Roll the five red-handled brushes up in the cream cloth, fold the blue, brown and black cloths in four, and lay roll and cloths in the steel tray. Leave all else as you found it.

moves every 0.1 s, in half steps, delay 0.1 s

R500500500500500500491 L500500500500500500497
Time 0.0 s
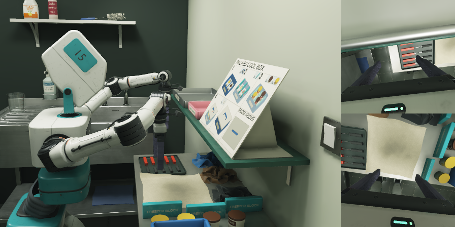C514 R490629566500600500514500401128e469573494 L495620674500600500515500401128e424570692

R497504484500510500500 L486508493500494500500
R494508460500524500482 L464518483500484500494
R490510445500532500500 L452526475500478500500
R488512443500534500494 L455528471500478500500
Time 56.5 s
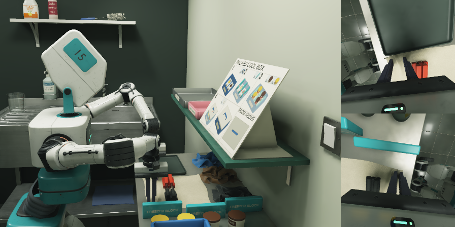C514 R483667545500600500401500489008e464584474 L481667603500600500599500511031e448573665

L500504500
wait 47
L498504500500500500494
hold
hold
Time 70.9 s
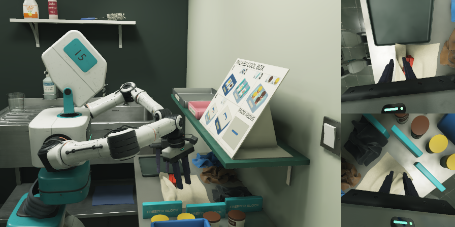C514 R517646546519598502430515431034e466579480 L494655599500600500597500525031e450571658

R521508504496466489500 L498512498
R520508506496468489500 L498510498
R519506504494472491500 L500510498
R519506504492474491500 L500508500
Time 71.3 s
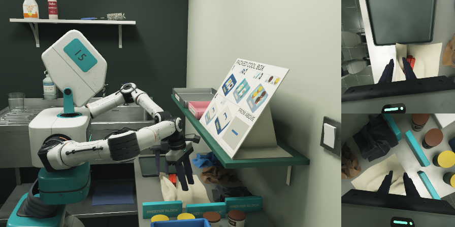C514 R521648547526597504450517415038e466581480 L494658599500600500597500525031e451572658

R519508504492476491500 L500508500
R520510506492476491500 L500506500e499496496
R522510508492476491500 L500506500
R522510506490476492500 L500506500
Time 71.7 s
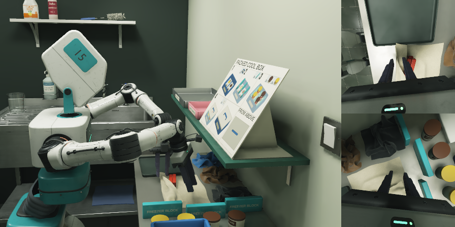C514 R526650549531595503468514406038e467582481 L494659599500600500597500525031e451573658

R520510506492476491500 L500508500
R520510506492476491500 L500506500
R517508505492476491500 L500504500
R516506507492474491500 L500504500
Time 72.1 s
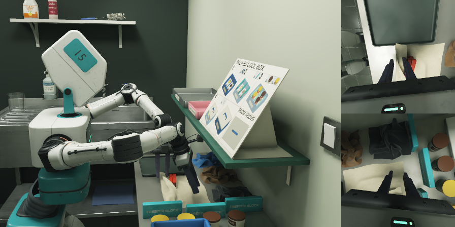C514 R530652550536593503486509401038e468583482 L494661599500600500597500525031e451573657

R513506505492476491500 L500504500
R511506504492476491500
R509506502492476491500e497496496 L500502500
R504504501492478493500
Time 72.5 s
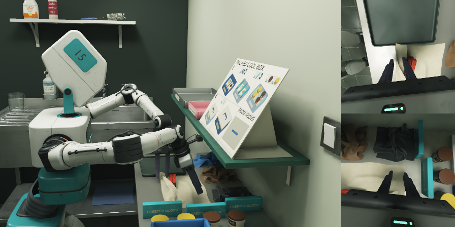C514 R533653551541591505506503400038e468584482 L494661599500600500597500525031e451573657

R502500500495486495500
hold
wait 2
L500500500500500500495
hold
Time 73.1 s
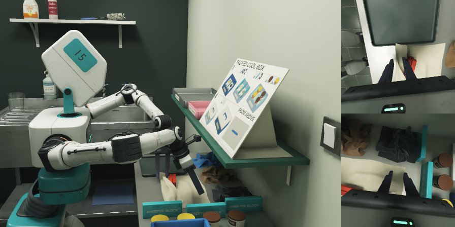C514 R533654551544590506514500401038e468583481 L494662599500600500597500525031e451573657

hold
hold
L500500500500500500493
hold
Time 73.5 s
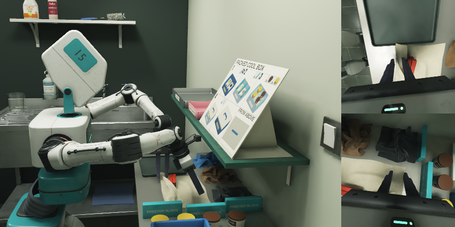C514 R533654551544590506514500401038e468583481 L494662599500600500597500525019e451573657

hold
hold
L502500500500500500494
hold
hold
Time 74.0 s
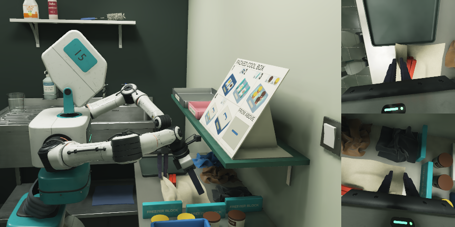C514 R533654551544590506514500401038e468583481 L494662599500600500597500525013e451573657

hold
L500500500500500500495
hold
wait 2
L500500500500500500495
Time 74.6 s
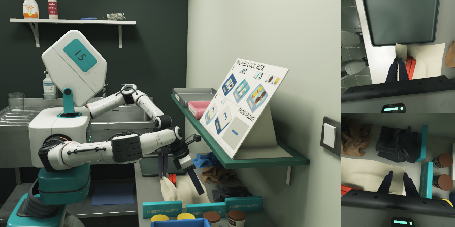C514 R533654551544590506514500401038e468583481 L494662599500600500597500525006e451574657

hold
hold
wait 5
L502492502
L504482501
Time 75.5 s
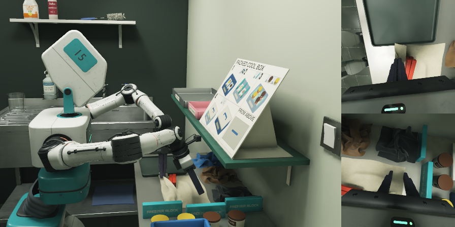C514 R533654551544590506514500401038e468583481 L494662599500600500597500525002e451574657

L506476501
L507474503
L507476503
L509480502
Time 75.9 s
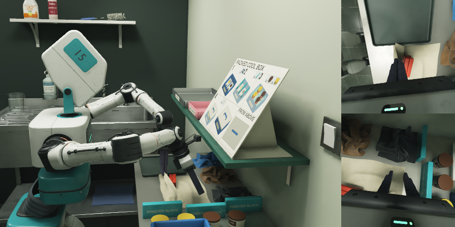C514 R533654551544590506514500401038e468583481 L495656599500600500597500525002e451572657

L513484501501502496500
L519488502503506493500
L525490501502506491500
L529492502500506492500
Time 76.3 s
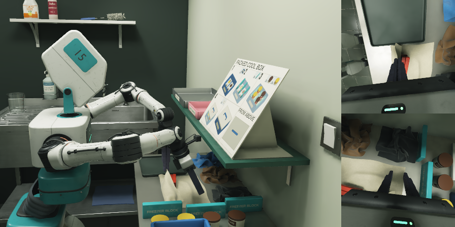C514 R533654551544590506514500401038e468583481 L499653600503600501597497522002e450571657

L529492502500506492500
L527496502502506491500
L529502502502506491500
L529508502502506489500
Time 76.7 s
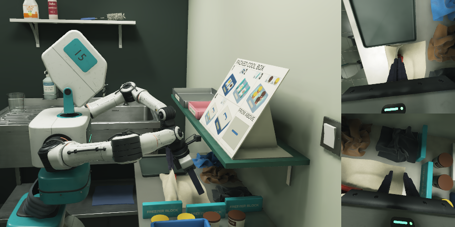C514 R533654551544590506514500401038e468583481 L505652600509600502598491518002e451571656

L527514501502506489500
L527518501504506489500
L523522501502506489500
L518522500502506489500
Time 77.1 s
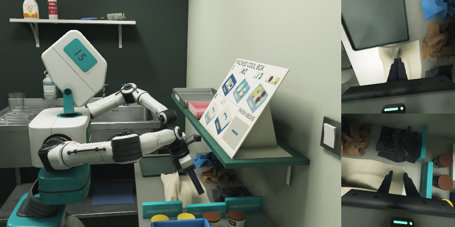C514 R533654551544590506514500401038e468583481 L511656600517598503598482513002e452573654

L513522501500504492500
L508522498
L508524498
L506530499
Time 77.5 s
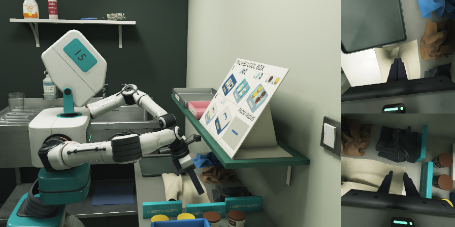C514 R533653551544590506514500401038e468583481 L513659600521598503597479511002e452574655

L504528499
L502516500e503502493
L500508500
hold
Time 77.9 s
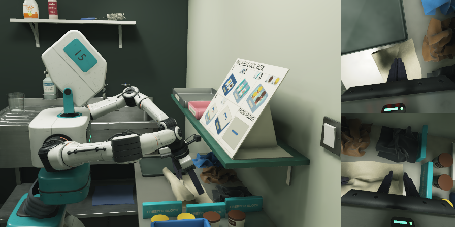C514 R533654551544590506514500401038e468584481 L514664600521598503597479511002e454576653

hold
hold
hold
L502500500500500500510
L504500501
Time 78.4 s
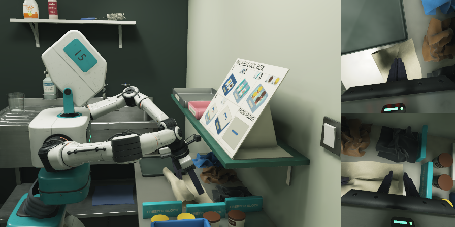C514 R533654551544590506514500401038e468583481 L514664600521598503597479511002e454576653

L506500501
L508500500500500500516
L506500501
L502498502
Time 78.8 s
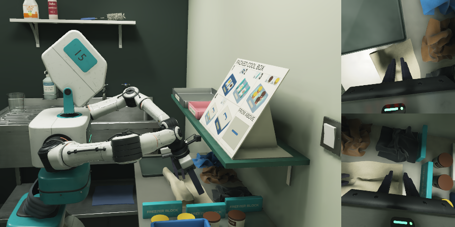C514 R533654551544590506514500401038e468583481 L516664601521598503597479511018e454577653

L502492502502504500500
L500484502504508497500
L498476500504510497500
L496468503504510497503
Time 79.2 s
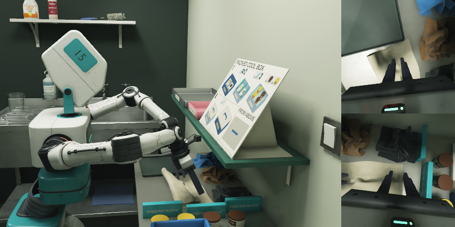C514 R533654551544590506514500401038e468583481 L516662601522598503597478507018e454576653

L497464505501508496500
L499466504501508496504
L498472502504508497500
L498478500504508497500
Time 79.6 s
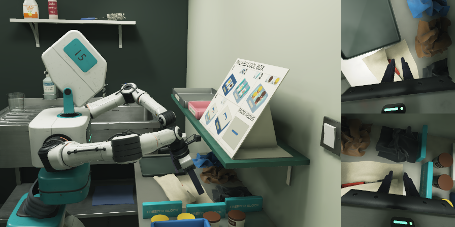C514 R533654551544590506514500401038e468584481 L515654602525597503597475500022e452572655

L498488500
L500496502500502500500
hold
L500500500
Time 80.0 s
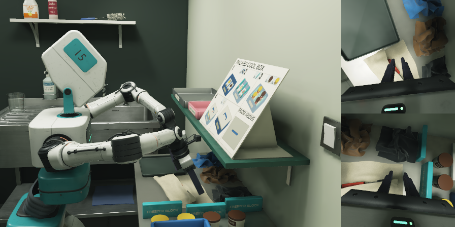C514 R533654551544590506514500401038e468584481 L515652602526597504597474497022e451571655

L500500500502502500503
L500498502504512499500
L501498504507524496500
L503496505509528496500
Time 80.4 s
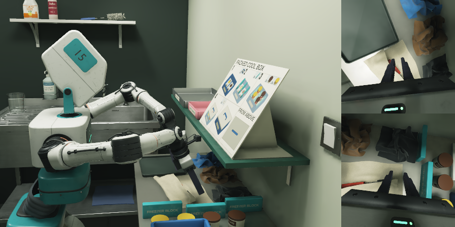C514 R533654551544590506514500401038e468583481 L515652602527596504596473487025e450570656

L504494507511528496500
L504494507512530498500
L504494509510530498504
L504494509509528496500
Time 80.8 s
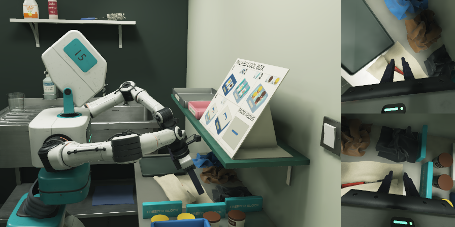C514 R533654551544590506514500401038e468583481 L516651603530595506590473467029e450570657

L504494507511528496500
L506494507511528496500e495492505
L506496507509528496503e493492508
L506498507509530496500
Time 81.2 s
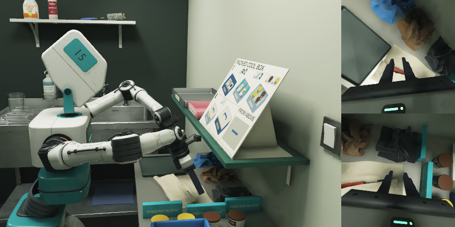C514 R533653551544590506514500401038e468583481 L517650605535594506580474446032e449569659

L505498505512530498500
L507498503512528498500
L507502503512528498503
L507506503512528499500
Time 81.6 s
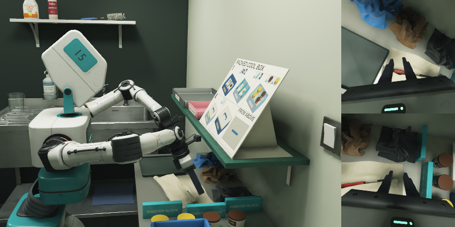C514 R533654551544590506514500401038e468583481 L518649606538592506566478428035e448569660

L509506502512526499500
L509506502512526499500
L509508504512528498503
L509510502512528498500
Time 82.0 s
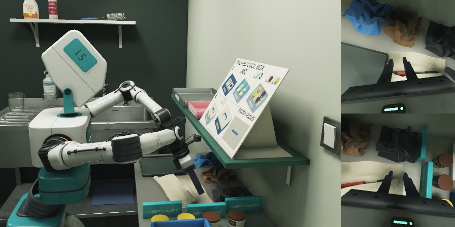C514 R533654551544590506514500401038e468583481 L520651607540592506549485414038e449570660

L509510502514528499500
L509508502514528499500
L507508503512528499500
L504506501512528498500
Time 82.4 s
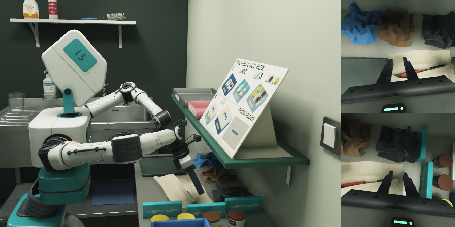C514 R533654551544590506514500401038e468583481 L522653607542591507529494405038e449571660

L504504501512526498503
hold
L500502500502504500500
hold
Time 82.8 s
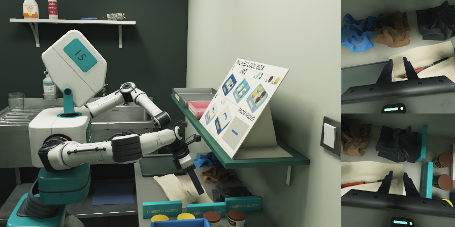C514 R533654551544590506514500401038e468583481 L522653608544590506515500401038e449572661

hold
hold
hold
R497500507500498502500 L496498509496488503500
R493500516499496504500 L489496517491476506500e493492506
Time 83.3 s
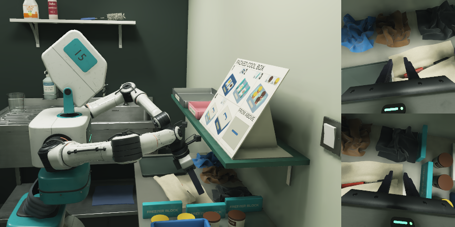C514 R533654551543590506514500401038e468583481 L522654608544590506516499401041e449572661

R490500520499496504500 L484496522489472506500
R488500523499496504500 L481496524489472506500
R487500525499496504500 L477494527489472506500
R487500525499496504500 L476494532489472506500
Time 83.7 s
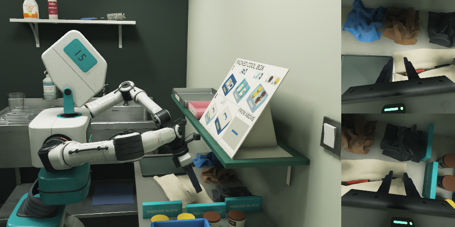C514 R530654556540592507518500402038e470583485 L518652614537593508539492408041e447571665

R485500528499496504500 L476494532489474506500
R484502530499496506500 L474494534489474506500
R484502532501496506500 L474494534489472506500
R486502530501496504500 L474496534489472506500
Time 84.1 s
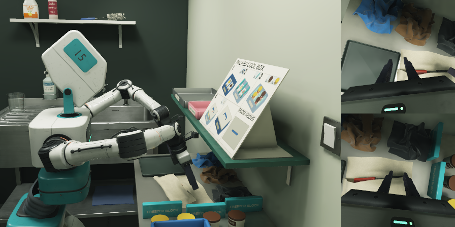C514 R527654562536593507520500402038e471583489 L513651620532594507555487417041e444570670

R484502530499496504500 L476494532489472506500
R484502530499496504500 L476494530489472506500
R485500528499496504500 L477496527489472506500
R487502525499496504500 L479498527489472506503
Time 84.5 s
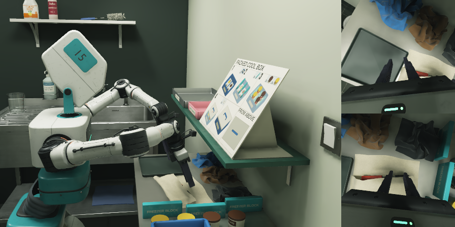C514 R524654569533594508523500403038e473583495 L507650627526596504573483434041e439570678

R489502527499496504500 L481498524491472508500e486494513
R489502527499496504500 L480498523495470507500
R487502527499496504500 L480496521495468507500
R488502529499498504500 L480498523495468507500
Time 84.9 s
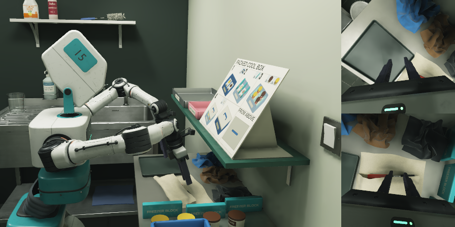C514 R521655575529595508526500404038e474583500 L503649632520598505587484454044e436569680

R486504532499498504500 L480498523495470507500
R488504531499496504500 L480498523495470507500
R488504531499496504500 L480498521495468507500
R488504529499496504500 L482498522495468507500
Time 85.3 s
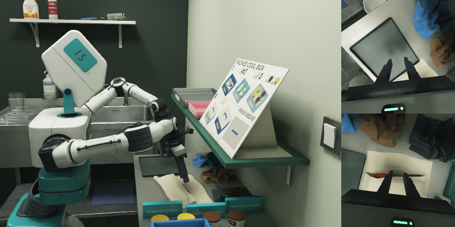C514 R519655581526596507528500404038e475583505 L499649636515599505595487473044e434569682

R487506527499496504500 L482498520495470507500
R489506527499496504500 L481500518495470507500
R489506527499496504500 L483500516495468507500e493494504
R490506522499498504500 L487500515495468507500
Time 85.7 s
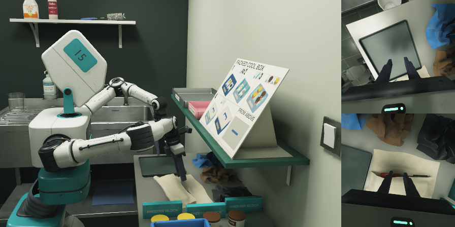C514 R516657588522597507531500405038e476584512 L494649641508600504600492500044e431568685

R492506518499498504500 L490498512495468507500
R495506515499496504497 L492500510495470507500
R496506511499496504500 L493500508495470507500
R499506506501496504500 L495500505495470507500
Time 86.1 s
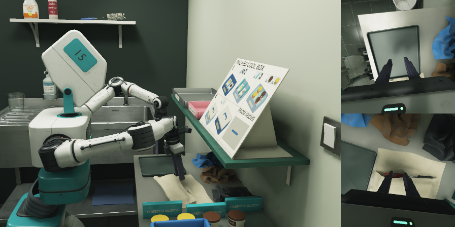C514 R514658591519598506533500406038e476585515 L493649643503600501598497521044e431568685

R498508502500498502500 L498500500497482505500
R500510500 L500500500
R500512500
R500512500
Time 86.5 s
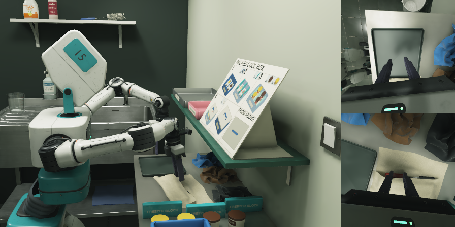C514 R514660591518598507534500406035e477586516 L492649644500600500595500532044e431569685

R500514500
R500512500
R500510500
R500508500
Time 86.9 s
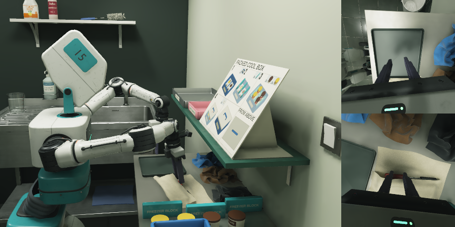C514 R514662591518598507534500406035e477588516 L492649644500600500595500531044e431569685

hold
hold
hold
hold
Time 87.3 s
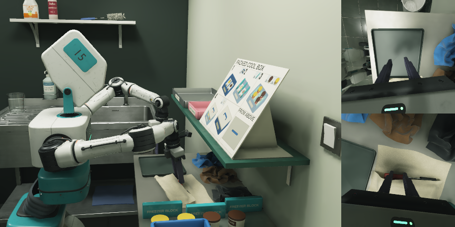C514 R514662591518598507534500406035e477588516 L492649644500600500595500531044e431569685

hold
hold
hold
hold
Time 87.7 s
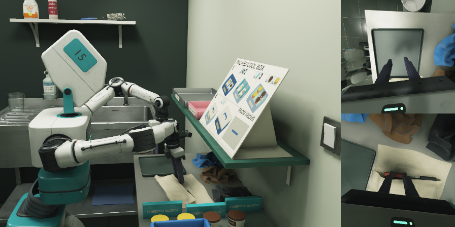C514 R514663591518598507534500406035e477588516 L492649644500600500595500531044e431569685

hold
hold
hold
hold
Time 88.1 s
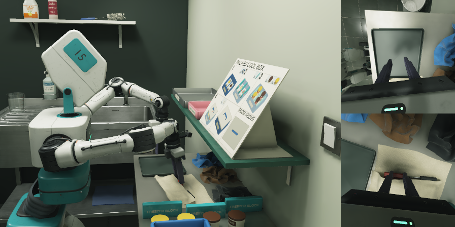C514 R514663591518598507534500406035e477588516 L492648644500600500595500531044e431569685

hold
hold
hold
hold
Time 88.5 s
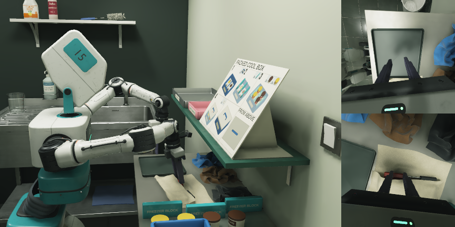C514 R514663591518598507534500406035e477588516 L492648644500600500595500531044e431569685

hold
hold
R500494500
R500484500e496484503
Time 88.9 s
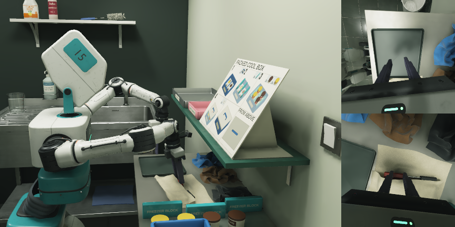C514 R514663591518598507534500406035e477588516 L492648644500600500595500531044e431569685

R502476502
R500478500500500500503
R493486497499500504500
R485496495496500509500
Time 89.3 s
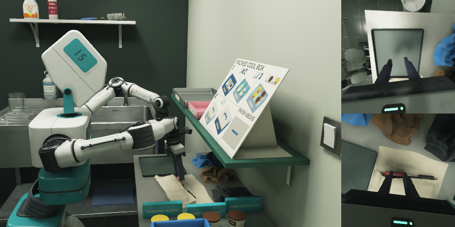C514 R514658591518598507534500406035e476585516 L492649644500600500595500531044e431569685

R480500494496500511500
R480500494496500511500
R489502496
R496506499
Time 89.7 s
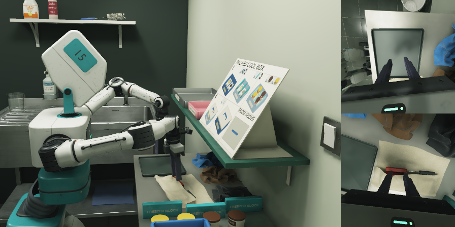C514 R510658590510599504534500406038e476586517 L492648644500600500595500531044e431569685

R500512500
R500514500
R500514500
R500514500
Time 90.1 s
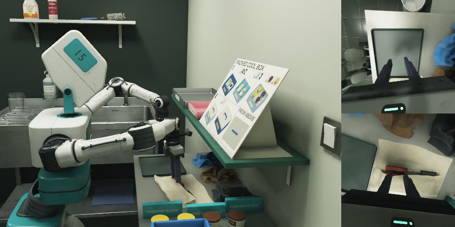C514 R510661590510599504534500406038e477586517 L492649644500600500595500531044e431569685

R502512500
R500510500
R500506500
hold
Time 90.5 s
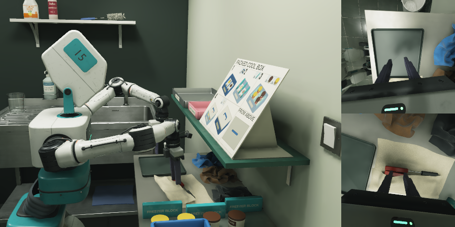C514 R510663590510599504534500406038e477588517 L492648644500600500595500531044e431569685

hold
R502492500
R502480500
R502474502
R500478500500500502500
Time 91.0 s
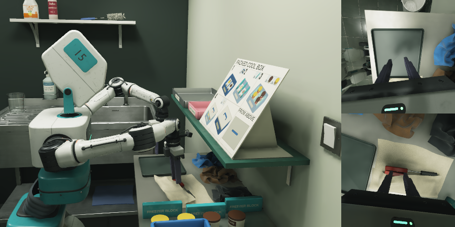C514 R510661590510599503534500406038e477587517 L492649644500600500595500531044e431569685

R489488496497500507500
R478496492496500511504
R476498491496500511500
R476500491496500511500
